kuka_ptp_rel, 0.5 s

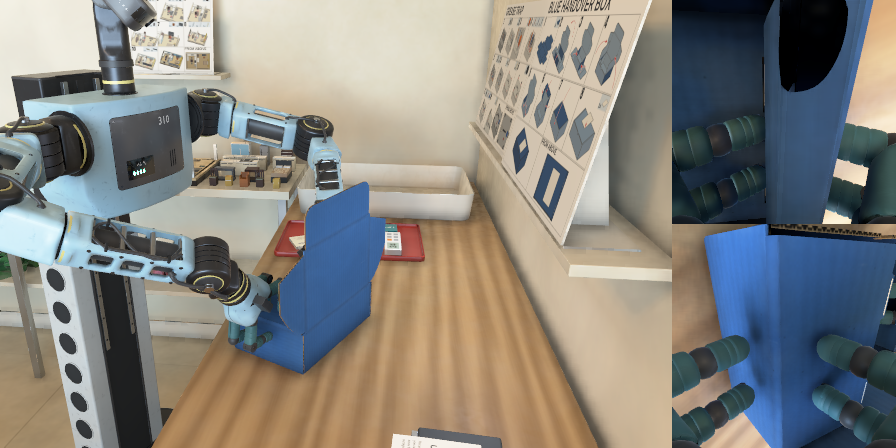R joints 90 56 -113 106 117 -37 -54, 458 -110 75, 8 64 -77, 10 76 64, 38, tips 18 -27 112, 19 27 111, -19 26 111, -19 -28 112. L joints 78 28 -102 86 76 -78 -33, 486 127 0, 2 12 -99, 10 99 12, 5, tips 19 5 108, 19 -16 106, -19 -17 107, -19 4 107. Torso joints 688. Base. Camera 932 -855 592, -39 85 -35, 91 42 1

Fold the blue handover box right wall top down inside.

R: PTP_REL {A1 9.12, A2 -20.57, A3 -8.66, A4 -5.19, A5 -13.83, A6 -14.39, A7 25.93}
R: GRIP(38.6)
R: SET_middle({middle_x 0.0, middle_y 1.5, middle_z 0.4})
L: PTP_REL {A1 -0.21, A2 -0.13, A3 -0.10, A4 -0.24, A5 -0.14, A6 0.21, A7 -0.02}
L: GRIP(0.0)
SET_torso({t1 2.2})
